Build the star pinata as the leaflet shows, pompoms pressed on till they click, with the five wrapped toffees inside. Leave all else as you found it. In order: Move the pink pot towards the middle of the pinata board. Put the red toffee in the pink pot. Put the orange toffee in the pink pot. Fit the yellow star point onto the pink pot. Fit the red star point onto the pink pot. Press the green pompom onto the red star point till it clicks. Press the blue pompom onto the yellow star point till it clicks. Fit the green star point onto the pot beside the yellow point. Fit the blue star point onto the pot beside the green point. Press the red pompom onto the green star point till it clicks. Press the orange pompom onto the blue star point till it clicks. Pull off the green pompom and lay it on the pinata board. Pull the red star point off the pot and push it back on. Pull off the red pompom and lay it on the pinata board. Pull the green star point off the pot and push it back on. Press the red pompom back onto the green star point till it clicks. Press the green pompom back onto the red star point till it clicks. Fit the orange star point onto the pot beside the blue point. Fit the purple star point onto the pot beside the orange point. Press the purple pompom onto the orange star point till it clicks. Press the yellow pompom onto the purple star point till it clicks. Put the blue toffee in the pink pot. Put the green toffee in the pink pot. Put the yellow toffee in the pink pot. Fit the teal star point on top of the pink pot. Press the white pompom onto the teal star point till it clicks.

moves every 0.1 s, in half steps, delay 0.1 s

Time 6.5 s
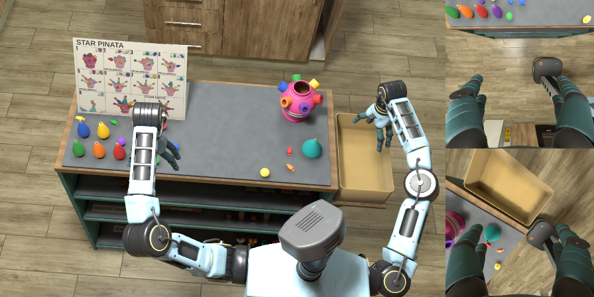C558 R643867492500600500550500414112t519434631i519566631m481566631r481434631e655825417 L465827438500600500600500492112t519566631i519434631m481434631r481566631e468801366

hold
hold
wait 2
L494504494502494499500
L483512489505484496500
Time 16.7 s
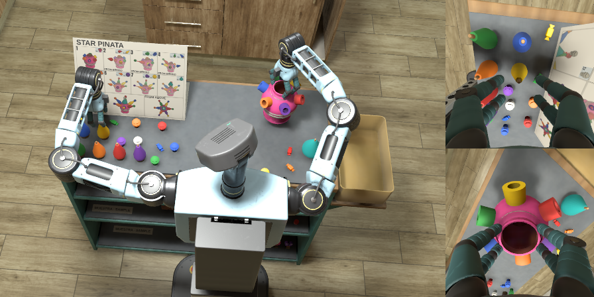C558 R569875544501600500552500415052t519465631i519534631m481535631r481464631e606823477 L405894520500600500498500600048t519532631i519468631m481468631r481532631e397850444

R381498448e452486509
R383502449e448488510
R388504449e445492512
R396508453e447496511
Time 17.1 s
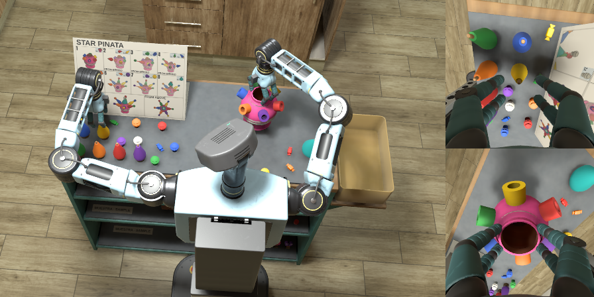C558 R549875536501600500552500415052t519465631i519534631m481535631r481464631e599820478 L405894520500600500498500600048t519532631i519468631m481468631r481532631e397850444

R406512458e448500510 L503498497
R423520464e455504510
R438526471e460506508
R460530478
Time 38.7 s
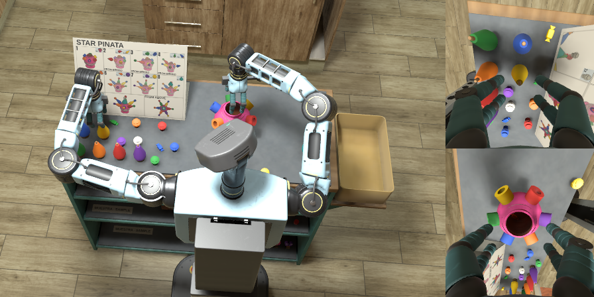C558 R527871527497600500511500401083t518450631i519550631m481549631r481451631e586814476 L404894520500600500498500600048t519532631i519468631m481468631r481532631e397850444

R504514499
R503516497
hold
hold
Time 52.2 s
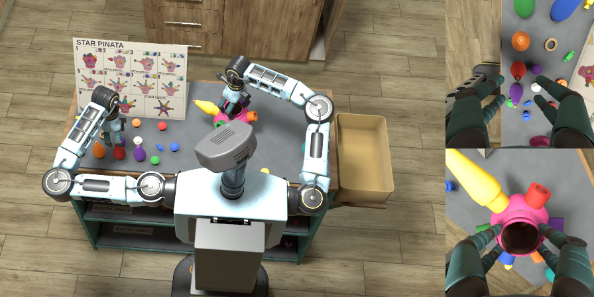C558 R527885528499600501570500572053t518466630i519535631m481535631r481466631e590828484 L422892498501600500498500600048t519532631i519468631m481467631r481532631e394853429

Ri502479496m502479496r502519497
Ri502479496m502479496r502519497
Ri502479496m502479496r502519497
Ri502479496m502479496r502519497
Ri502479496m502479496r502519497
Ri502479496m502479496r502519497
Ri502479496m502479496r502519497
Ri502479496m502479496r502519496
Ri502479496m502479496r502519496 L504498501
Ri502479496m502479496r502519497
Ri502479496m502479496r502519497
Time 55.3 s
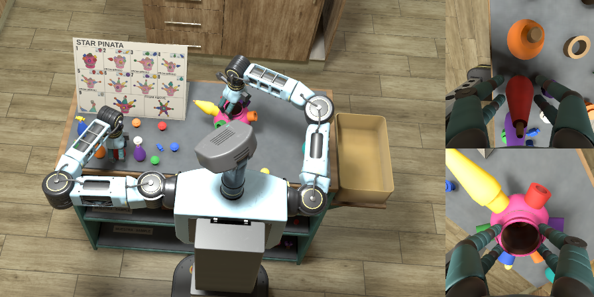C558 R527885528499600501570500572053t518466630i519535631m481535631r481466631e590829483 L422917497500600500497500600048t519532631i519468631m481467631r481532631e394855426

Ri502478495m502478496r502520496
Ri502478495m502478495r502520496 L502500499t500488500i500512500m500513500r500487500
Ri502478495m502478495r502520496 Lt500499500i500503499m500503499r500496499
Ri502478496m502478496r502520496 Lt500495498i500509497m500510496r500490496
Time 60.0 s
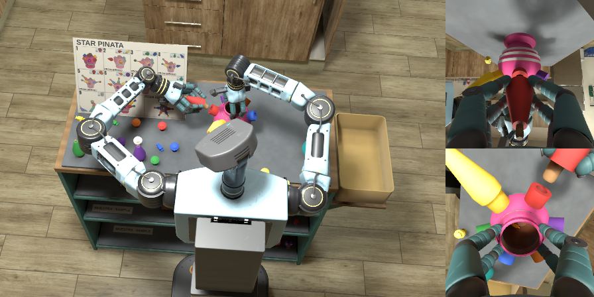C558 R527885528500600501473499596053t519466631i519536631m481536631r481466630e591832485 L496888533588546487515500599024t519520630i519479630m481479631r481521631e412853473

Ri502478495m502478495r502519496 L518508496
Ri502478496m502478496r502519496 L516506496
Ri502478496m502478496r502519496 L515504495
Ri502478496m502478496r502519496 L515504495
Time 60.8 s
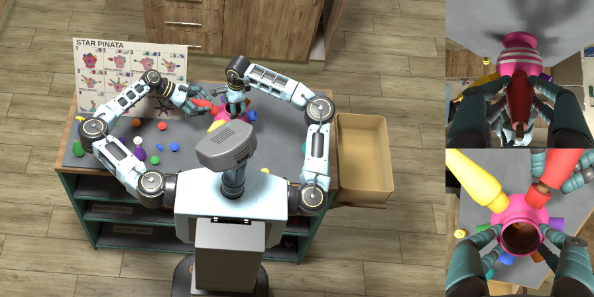C558 R527885528500600501473499596053t518467631i519536631m481536631r481467630e591832485 L500890532588546487514500599024t519520630i519479630m481479631r481521631e413854474

Ri502477495m502478496r502519496 L509502497t499490497i501519493m501520493r501479492
Ri502477495m502477495r502519496
Ri502477495m502477495r502520496
Ri502477495m502477495r502520496
Rt500512498i502477495m502477495r502520496
Ri502477495m502477495r502520496
Ri502477495m502477495r502520496
Ri502477496m502477496r502520496 L511504496
Ri502477496m502477496r502520496 L516506496
Ri502477496m502477496r502520496 L519508495
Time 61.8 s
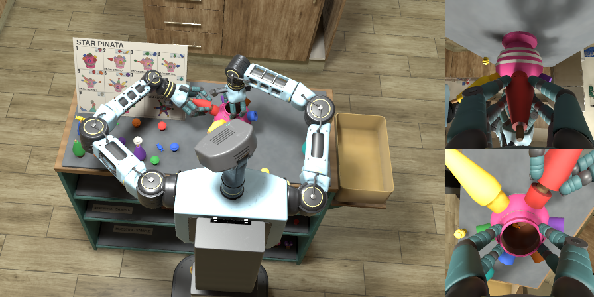C558 R527886528500600501473499596053t518467630i519536631m481536631r481467630e591832485 L501890532588546487514500599024t519520630i519479630m481479631r481521631e414854474

Ri502477495m502477495r502520496 L521508494
Ri502476495m502477495r502520496 L521508494
Ri502476495m502477495r502520496 L521508494
Ri502477495m502477495r502520496 L519506495
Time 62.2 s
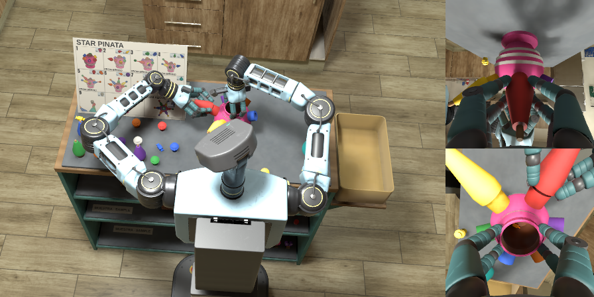C558 R527886528500600501473499596053t518467630i519536631m481536631r481467630e591832485 L503891532588546487514500599024t519520630i519479630m481479631r481521631e414855475

Ri502477495m502477495r502520496
Ri502477495m502477495r502520496 L509502497
Ri502477495m502477495r502520496 L508500497
Ri502477496m502477496r502520496 L506500498
Ri502477496m502477496r502520496
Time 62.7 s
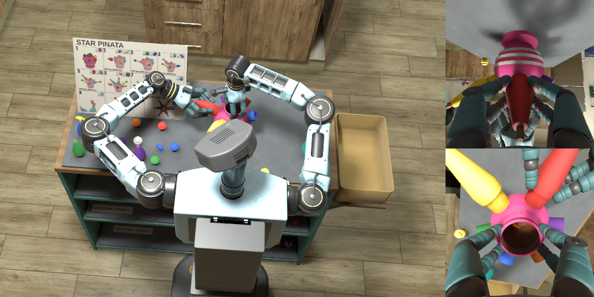C558 R527886528500600501473499596053t518467630i519536631m481536631r481466630e591832485 L503892532588546487514500599024t519520630i519480630m481479631r481521631e415855475

Ri502478496m502477496r502520496 L505500496
Ri502477495m502477495r502520496
Ri502477495m502477495r502520496
Ri502477495m502477495r502520496 L506500498
Ri502477496m502477496r502520496
Ri502477496m502477496r502520496
Ri502477496m502477496r502520496 Lt500495499i501510497m501510497r501489497
Ri502477495m502477495r502520496 Lt500501500i500501500m500501500r500501500
Ri502477495m502477495r502520496 L508500497t500502500i500498500m500498500r500502500
Ri502477495m502477495r502520496 Lt500504500i500496500m500496500r500504500
Ri502477495m502477495r502520496 L501498497t500508500i500492500m500491500r500508500
Ri502477496m502477496r502520496 L489492500t500510500i500491500m500491500r500508500
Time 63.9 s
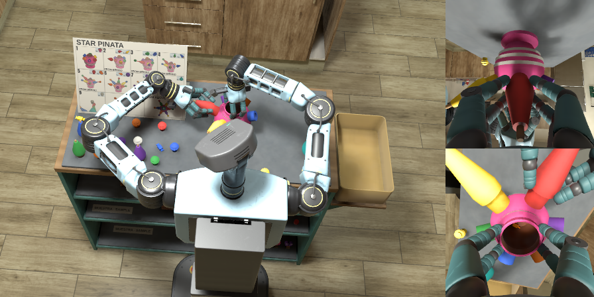C558 R527886528500600501473499596053t518467630i519536631m481536631r481467630e591832485 L504892532588546487515500599030t519523630i519477631m481476631r481524631e415855475

Ri502477496m502477496r502520496 L467482503t500507501m500494500r500506500
Ri502477496m502477496r502520496 L445470507t500503501i500496501
Ri502477496m502477496r502520496 L427460510i500499500r500501500
Ri502477495m502477495r502520496 L414454510
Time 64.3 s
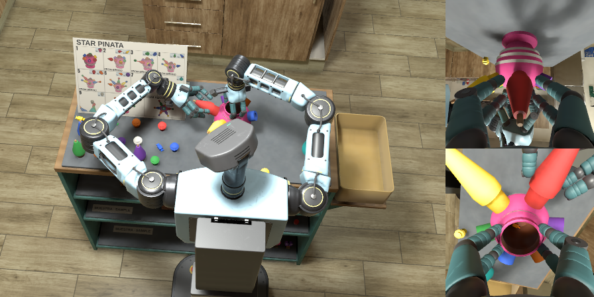C558 R527886528500600501473499596053t518467630i519536631m481536631r481467630e591832485 L501890532588546487515500599046t519532631i519469631m481469631r481531631e413854474

Ri502477495m502477495r502520496 L416458503502500506500e480480475
Ri502477495m502477495r502520496 L426468489502500512500e479474471
Ri502477496m502477496r502520496 L438482471502498523500e471476462
Ri502477496m502477496r502520496 L448496455503496533500e468480452
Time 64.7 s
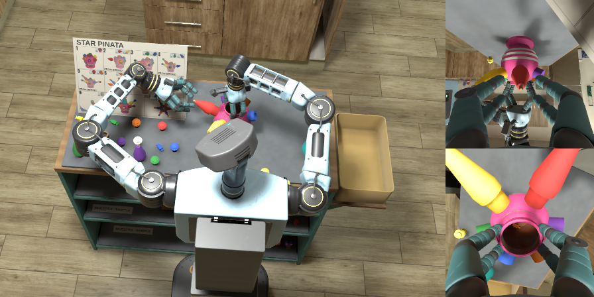C558 R527886528500600501473499596053t518467630i519536631m481536631r481467630e591832485 L486883534587548488514500599047t519532631i519469631m481469631r481531631e409851469

Ri502477496m502477496r502520496 L454502444504494541500e468476448
Ri502477495m502477495r502520496 L458510438506494547500e470478447
Ri502477496m502477496r502520496 L463512435505492549500e473486448
Ri502477496m502477496r502520496 L467516431503492550500
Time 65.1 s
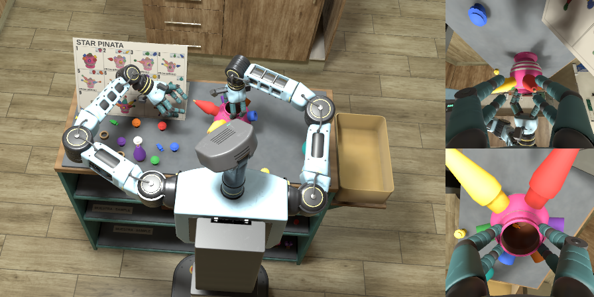C558 R527886528500600501473499596053t518467630i519536631m481536631r481467630e591833485 L477883526576565492511500599047t519532631i519469631m481469631r481531631e404848460

Ri502477496m502477496r502520496 L468518431503492550500
Ri502477495m502477495r502520496 L470520430503494550500
Ri502477495m502477495r502520496 L473522431503494550500
Ri502477495m502477495r502520496 L473522431501494549500
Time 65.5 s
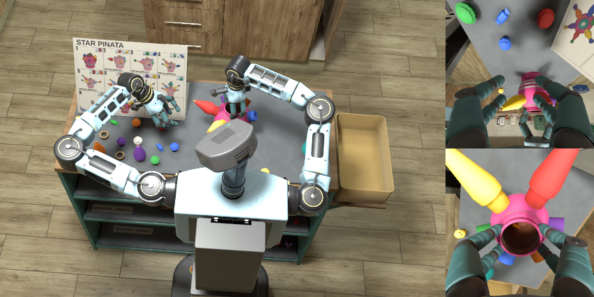C558 R527886528500600501473499596053t518467630i519536631m481536631r481467630e591832485 L471887515555584497506500600047t519532631i519469631m481469631r481531631e399847452

Ri502477496m502477496r502520496 L475526430501492549500
Ri502477496m502477496r502520496 L475528432501492549500
Ri502477496m502477496r502520496 L476532434499494549500
Ri502477496m502477496r502520496 L477534436499494549500
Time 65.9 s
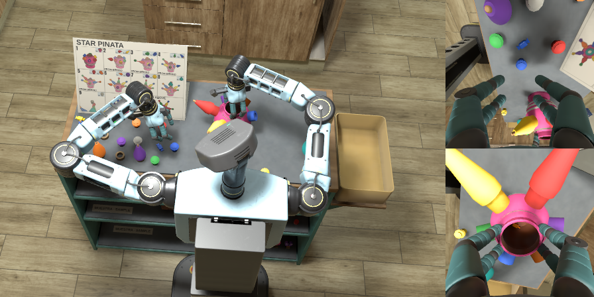C558 R527886528500600501473499596053t518467630i519536631m481536631r481467630e591832485 L465891504530595500502499600047t519532631i519469631m481469631r481531631e398847447

Ri502477496m502477496r502520496 L480542444499494543500
Ri502477495m502477495r502520496 L482550451498496535500
Ri502477496m502477496r502520496 L488552466497498522500
Ri502477496m502477496r502520496 L494546479498498513500
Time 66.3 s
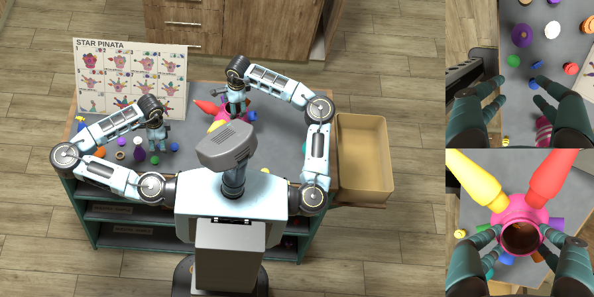C558 R527886528500600501473499596053t518467630i519536631m481536631r481467630e591832485 L461898494506600501498499600047t519532631i519469631m481469631r481531631e398848447

Ri502477495m502477495r502520496 L498532490
Ri502477495m502477495r502520496
Ri502477495m502477495r502520496 L501506497
Ri502477496m502477496r502520496
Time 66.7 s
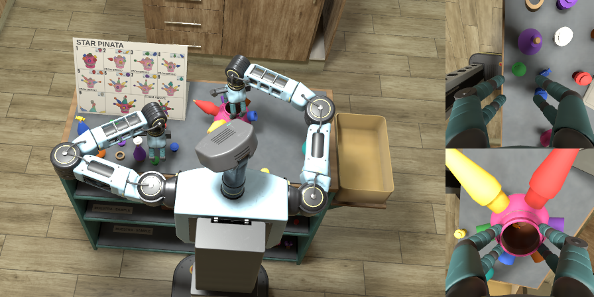C558 R527886528500600501473499596053t518467630i519536631m481536631r481467630e591832485 L460905492500600500497500600047t519532631i519469631m481469631r481531631e398849447

Ri502477496m502477496r502520496
Ri502477496m502477496r502520496
Ri502477496m502477496r502520496 L502500499
Ri502477496m502477496r502520496 L501508497t500496499i500506499m500506499r500494499
Ri502477496m502477496r502520496 L503518497t500497500i500502500m500502500r500498500
Ri502477496m502477496r502520496 L503534497t500495499i500507499m500507499r500493499
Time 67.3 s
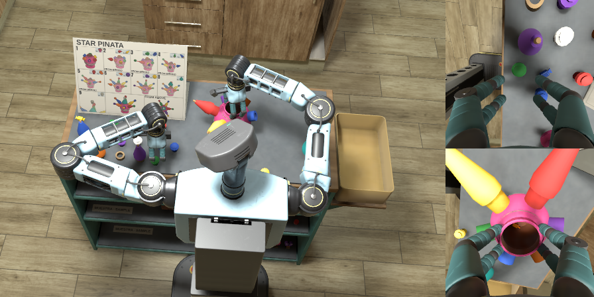C558 R527886528500600501473499596053t518467630i519536631m481536631r481467630e591832485 L460905492500600500497500600045t519531631i519469630m481469631r481530631e398849447

Ri502477496m502477496r502520496 L503544497499502498500t500500501i500500501m500500501r500501501
Ri502477495m502477495r502520496 L503546497i500499501
Ri502477495m502477495r502520496 L503542497
Ri502477495m502477495r502520496 L501530497r500501500
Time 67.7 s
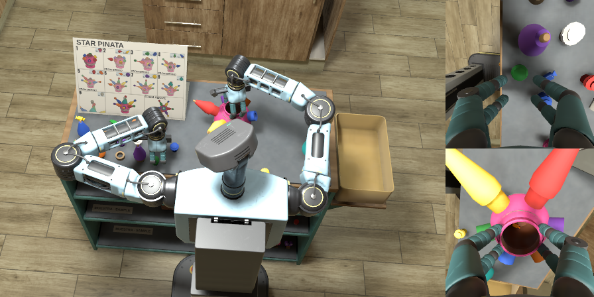C558 R527886528500600501473499596053t518467630i519536631m481536631r481467630e591832485 L460912491500600500498500600040t519529631i519472631m481472631r481528631e398851447

Ri502477496m502477496r502520496 L502520499
Ri502477496m502477496r502520496
Ri502477496m502477496r502520496 L502504499
Ri502477496m502477496r502520496
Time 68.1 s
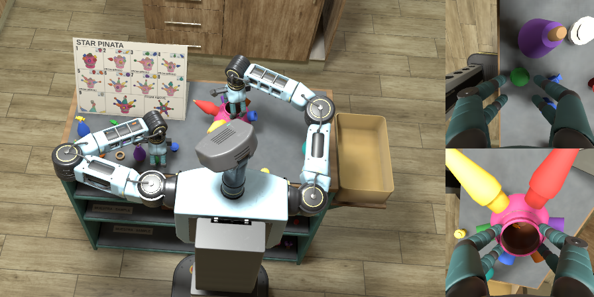C558 R527886528500600501473499596053t518467630i519536631m481536631r481467630e591832485 L460916491501600500498500600041t519529632i519471631m481471631r481529631e398851448

Ri502477496m502477496r502520496
Ri502477496m502477496r502520496
Ri502477496m502477496r502520496
Rt499511499i502478496m502477496r502519496 Lt500494500i500505500m500506500r500495500
Ri502478496m502478496r502519496 L502500499
Ri502478496m502478496r502519496 L502502499t500494500i500505500m500506500r500495500
Ri502478496m502478496r502519497 Lt500493500i500505500m500506500r500495500
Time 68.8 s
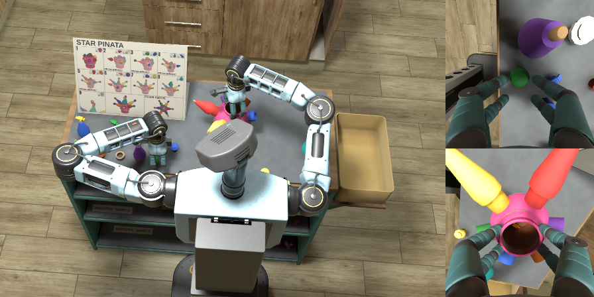C558 R527886528500600501473499596053t518466630i519536631m481536631r481467630e591832485 L460916491501600500498500600034t519525632i519474631m481475631r481526631e398851448

Ri502478496m502478496r502519497 Li500505500m500505500r500495500
Ri502478496m502478496r502518497 Lt500498500i500501500m500502500r500499500
Ri502478496m502478496r502519496 Lt500496498i500506498m500506498r500494498
Ri502478496m502478496r502519496 Lt500494497i500509497m500508497r500492497
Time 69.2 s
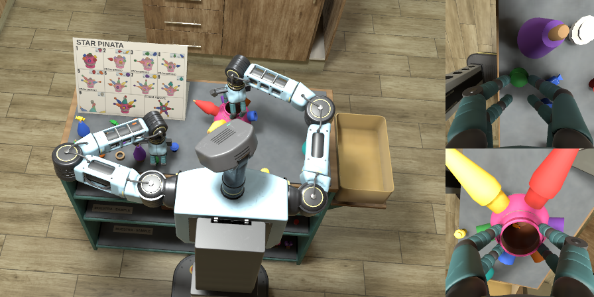C558 R527885528500600501473499596053t518466630i519536631m481536631r481466631e591832485 L460916491501600500498500600025t519520632i519478631m481480631r481521631e398851448

Ri502478496m502478496r502519496 L501494497t500495498r500493498
Ri502478496m502478496r502518496 L501484497t500495499i500509498m500506498r500495499
Ri502478496m502478496r502518497 L501466502499500498500r500497500
Ri502478496m502478496r502518497 L504446511500500494500t500495499
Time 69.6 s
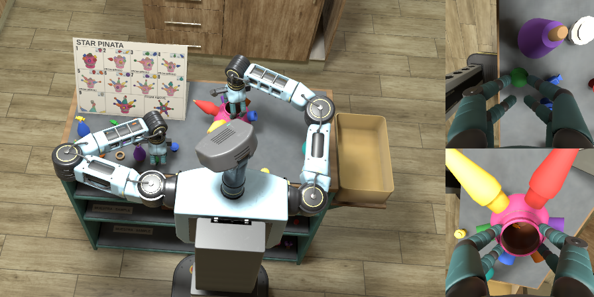C558 R527885528500600501473499596053t518466630i519536631m481536631r481466630e591832485 L460916491501600500498500600021t519518631i519480630m481488629r481514629e398851448

Ri502478496m502478496r502518497 L504432524501502485500t500496499i500506498m500500501r500501500
Ri502478496m502478496r502518496 L505426537501504472500t500497499i500504499m500497501r500503501
Ri502478496m502478496r502518496 L504428547501506461500t500498499i500503499m500496501r500504501
Ri502478496m502478496r502518496 L505432554501508455500t500499500i500502500m500496501r500504501
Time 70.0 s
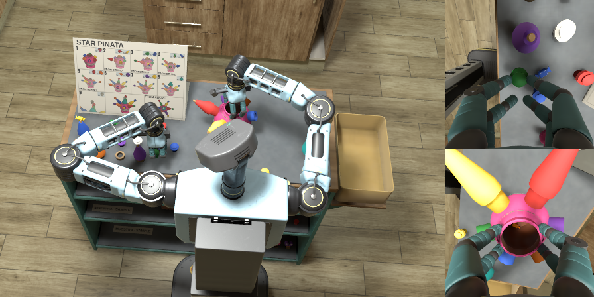C558 R527885528500600501473499596053t518466630i519536631m481536631r481466631e591832485 L460906495508600500499500600020t519517631i519481631m481489629r481514629e397850446

Ri502478496m502478496r502518497 L506436557500508453500i500501500m500496501r500504501
Ri502478496m502478496r502518497 L505438562500508453500
Ri502478496m502478496r502518497 L506440564498506454500t500499500
Ri502478496m502478496r502518497 L507442566498506454500e508486523
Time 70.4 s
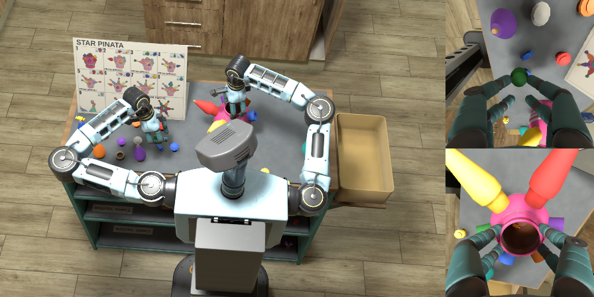C558 R527885528500600501473499596053t518466630i519536631m481536631r481466630e591832485 L462895504533594498504501600021t519518631i519480631m481484630r481518630e397850445

Ri502478496m502478496r502518497 L509444565498506454500
Ri502478496m502478496r502518497 L509444565498506454500i500501500m500499501
Ri502478496m502479496r502519497 L509444565498506454500
Ri502478496m502478496r502519497 L511446566498506454500r500501501
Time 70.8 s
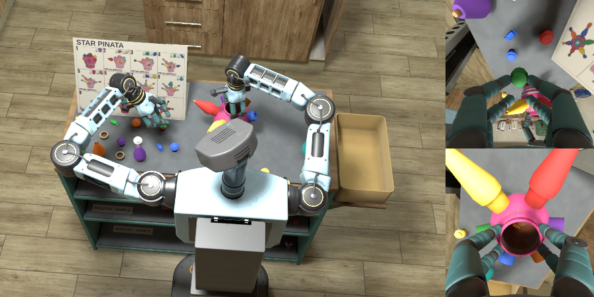C558 R527885528500600501473499596053t518466631i519536631m481536631r481466630e591832485 L463885515557582495508501600022t519518631i519480631m481483630r481518630e398847449

Ri502478496m502478496r502518497 L513448565498506454500t499500500i500501500m500499500
Ri502478496m502478496r502518496 L516448567496506455500
Ri502478496m502478496r502519496 L519452565497506456500r500501500
Ri502478496m502478496r502519496 L524456561496506461500e540494562
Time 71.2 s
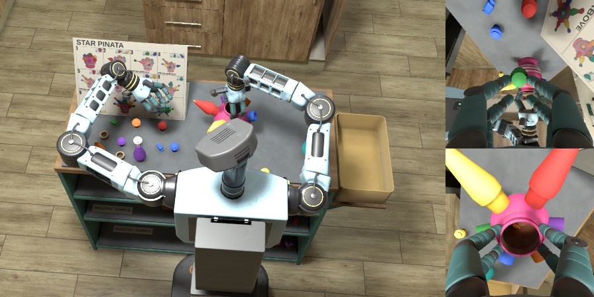C558 R527885528500600501473499596053t518466631i519536631m481536631r481466631e591832485 L465876526576565491512500599022t518518631i519480631m481482631r481519631e402847458

Ri502478496m502478496r502518497 L533468550497504469500t501500500e536494553
Ri502478496m502478496r502518497 L539480537497502480500e532500546
Ri502478496m502478496r502518496 L540494522e522504532
Ri502478496m502479496r502519496 L537504508501500496500e512504517
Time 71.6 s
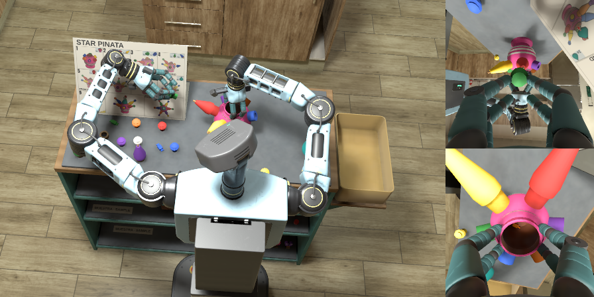C558 R527885528500600501473499596053t518466631i519536631m481536631r481466631e591832485 L470870535586549487515500599022t519518631i519480631m481482631r481520631e408846467

Ri502478496m502479496r502519496 L528508501
Ri502478496m502478496r502518497
Ri502478496m502478496r502518496
Ri502478496m502478496r502518496
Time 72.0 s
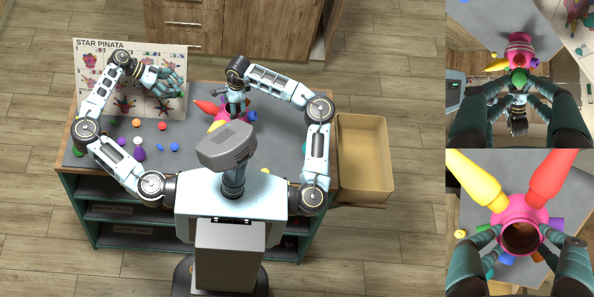C558 R527885528500600501473499596053t518466631i519536631m481536631r481466631e591832485 L475871537587547487515500599022t519518631i519480631m481482631r481520631e410847469

Ri502478496m502478496r502518496
Ri502478496m502478496r502518497
Ri502478496m502478496r502518497
Rt500511499i502478496m502478496r502518497 L508502497
Ri502478496m502478496r502518497 L516508496499500498500
Ri502478496m502479496r502519497 L528514494
Ri502478496m502479496r502519496 L533518492499500496500
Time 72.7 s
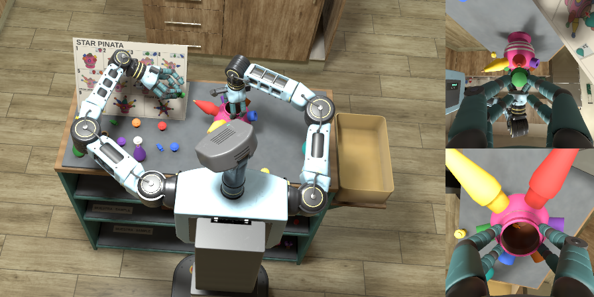C558 R527885528500600501473499596053t518466631i519536631m481536631r481466630e591832485 L476871536587547487515500599022t519518631i519480631m481482631r481520631e409847469

Ri502478496m502478496r502519497 L535518491
Ri502478496m502478496r502519496 L531516493
Ri502478496m502478496r502519496 L524512496
Ri502478496m502479496r502519496 L518508496
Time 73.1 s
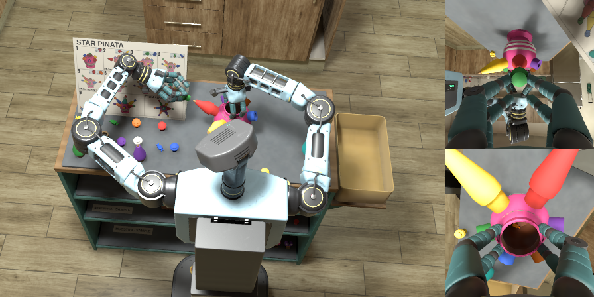C558 R527885528500600501473499596053t518466631i519536631m481536631r481466631e591832485 L481874535588545486515500599023t519519631i519480631m481482631r481520631e410848470

Ri502478496m502479496r502519496 L514506497
Ri502478496m502478496r502518496 L511504496
Ri502478496m502478496r502518496 L511504496i500501499r500499500
Ri502478496m502479496r502518496 L511504496
